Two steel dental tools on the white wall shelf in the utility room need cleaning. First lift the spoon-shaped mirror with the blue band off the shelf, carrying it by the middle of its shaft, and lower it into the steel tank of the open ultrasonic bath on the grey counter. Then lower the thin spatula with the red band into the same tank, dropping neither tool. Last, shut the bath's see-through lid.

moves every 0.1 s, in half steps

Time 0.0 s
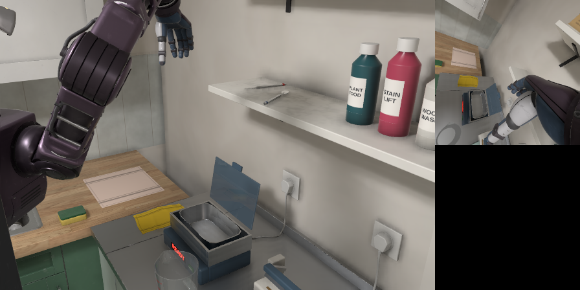C522 R473541473500600500521500598081t513490603i518589604m503590605r489590602l476588586e454532396

R498500502
Rm500499500
Ri498500500m500484499r500491501l500498501
Ri496500500m500463488r500464495l502480506
Ri496500500m501454468r502447472l505455497
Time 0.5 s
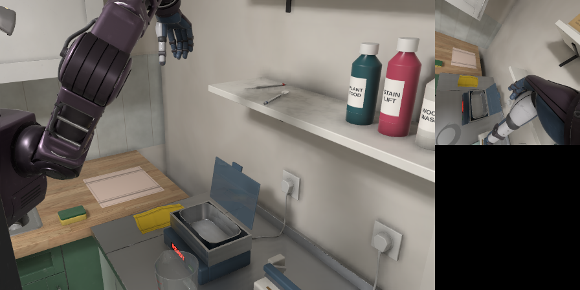C522 R473541472500600500521500598077t513490603i516589604m503570603r489575603l477581589e454532396

Rm502466464r502458456l506449473
Rm501486474r502482464l503470461
Rl501491472
Rm500499494l500500487
Rt500501500i499498500r500501496l501500495
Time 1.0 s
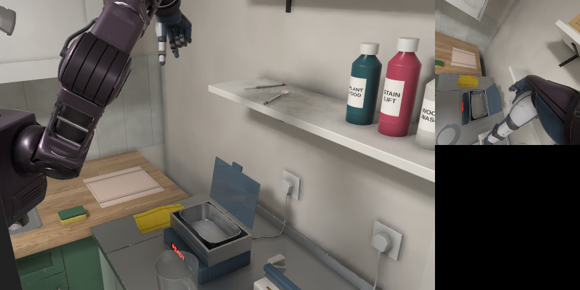C522 R473541472500600500521500598060t513490603i513588604m505537564r492533559l482532552e454532396

R502504508502506498500t500508501i499491499
R513508515504518498500t500512496i500488492e510508499
R523514521508528496500t500514490i500489489r500500499e520514499
R532518526510534495500t500512487i500491488e518514499
R536520526512538493500t500511490i500490493e512510499
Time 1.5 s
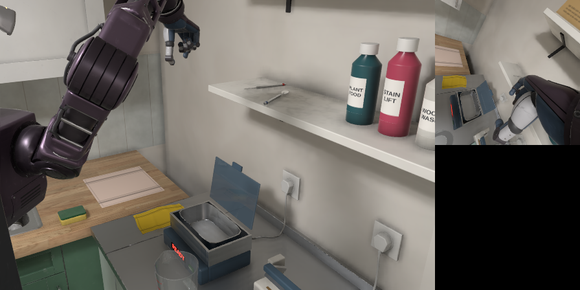C522 R479544476503600505540494591032t513508593i513569593m505536563r492534556l482533550e457534396

R536522528512540493500t500511495i501490497e510506503
R534520528512540493500t501510498i502489499e510504505
R534520528512538493500t501509500i500495500e509500509
R534522528512538493500t501506500i500496500e511500511
R534522528512538493500t499498500i500498499m500500499e511496515
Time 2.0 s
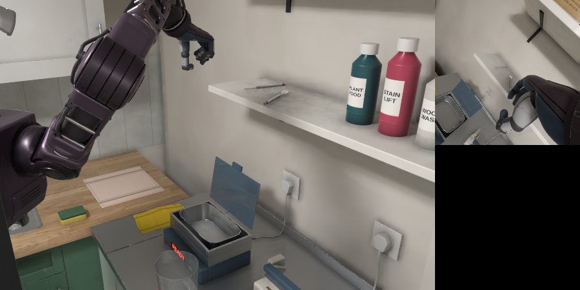C522 R487549482511599512566484573014t514521591i514558592m505536563r492534555l482533550e459534398

R534520528512540493500t500504498i502489496m500500498r500500498l500500498e513494519
R534520528512540493500t500501500i500499500m501500500r500499500l500501500e516492525
R534520530512538493500i500500501m500500501r500500501l500500501e510486529
R536522530512538493500i499504502r500500501l500500501e514488533
R536522528512540493500e514488539
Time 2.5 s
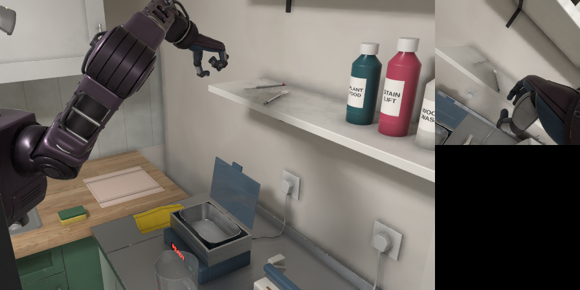C522 R498555490522596517586473542011t514522591i514555591m505536562r492534556l482533550e462531404

R534522528512540493500e509482544
R534520528512540493500
R534520528512540493500
R534520528514540493500
R534522530512538493500
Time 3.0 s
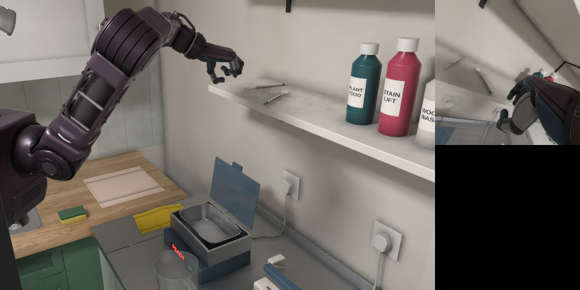C522 R508560496533593517594466507011t514522591i514556592m505536562r492534556l482533550e463526417

R536520528512540493500
R536520528512538493500
R534520528512538493500e497484578
R534520528512538493500e493488583
R538520528512538493500
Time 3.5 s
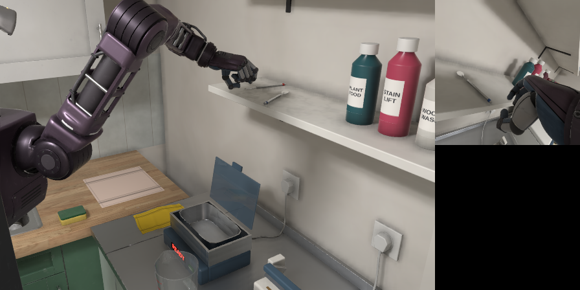C522 R517565502542590514589462475011t514522591i514556592m505536562r492534556l482533550e462521437

R548522527512536495500
R562524524512532499500
R575526519512526503500
R579524515512518507500
R579520513510512507500
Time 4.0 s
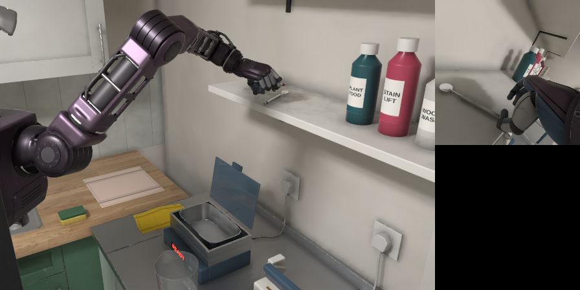C522 R536572509543589512580468448011t514522591i514556592m505536562r492534556l482533550e469528453

R571516510508510507500
R561514510508508505500
R541510507506506504500
R518504503
hold
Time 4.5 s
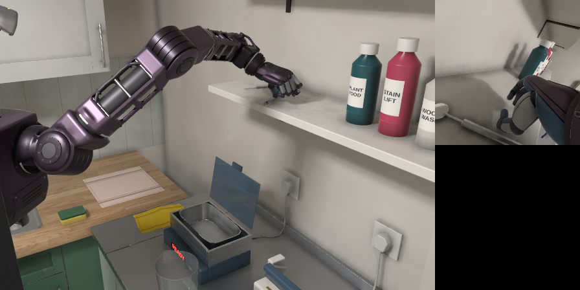C522 R547575511540591514578474443011t514522591i514556592m505536562r492534556l482533550e474536460

hold
hold
hold
hold
R496498500
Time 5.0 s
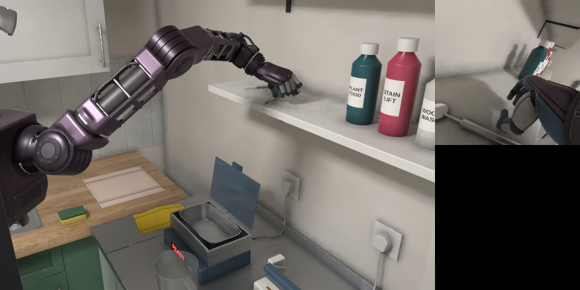C522 R547574511540590514578474443011t514522591i514556592m505536562r492534556l482533550e474536460

R494498498
hold
hold
hold
R494498500500500502500
R488502507499498508500
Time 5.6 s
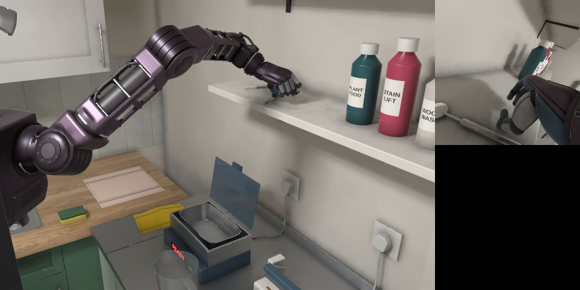C522 R547574510540590514578474443011t514522591i514556592m505536562r492534556l482533550e474536460

R481504513497498516500
R475506518497496520500
R473504518497496522500
R473506518496494524500
R473506518495494522500e496508526
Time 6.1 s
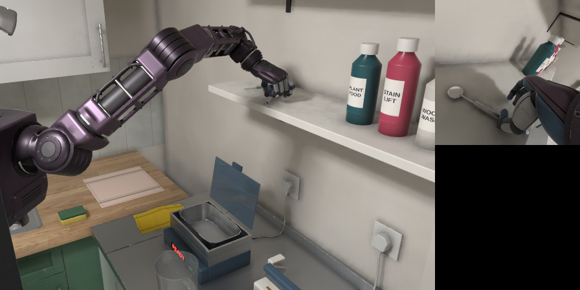C522 R541576515523596512583487446011t514522591i514556592m505536562r492534556l482533550e474538464

R477510515497496518500e494504524
R481514511497498514500e493504520
R488518505499498510500e501506512
R494518500
Rt501500500
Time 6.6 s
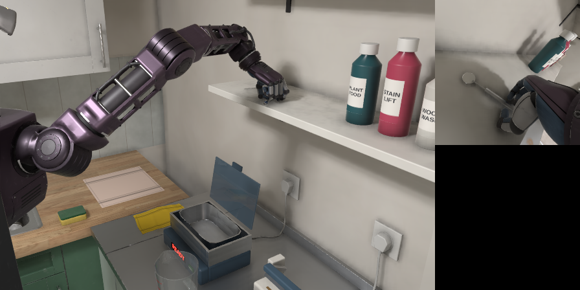C522 R537579517512599511585495448010t514523589i514556592m505536562r492534556l482533550e473538467

R498512498
Rt499498502
Rt499498503
hold
R502508500t499503502i500496500
R502506500
R502504500t499503501i500495500
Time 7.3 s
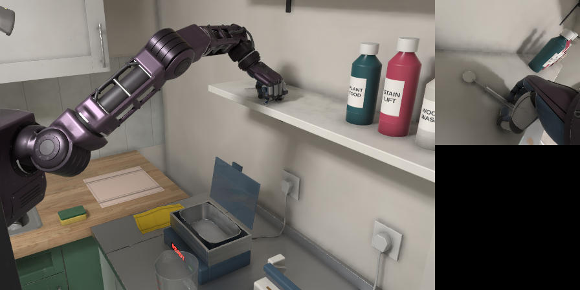C522 R537579517512599511586496448007t515525590i515554591m505536562r492534556l482533550e473539467

Ri501495500
Rt500502501i501495500
Rt500497501i501495500
Ri500495500
Ri500495500
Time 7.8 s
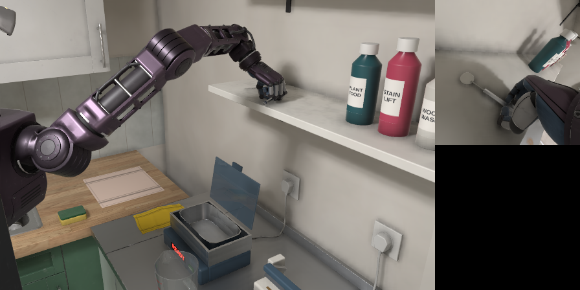C522 R538579517512599511585496448003t515526589i516546592m505536562r492534556l482533550e473539468

Rt500499501i500499500
Rt500502500i500498499m500500499r500500499l500500499
Rt500504500i501497498m500500497r500500497l501500498
R498504500
Rt500504500i501497499m500500497r500500497l501500498
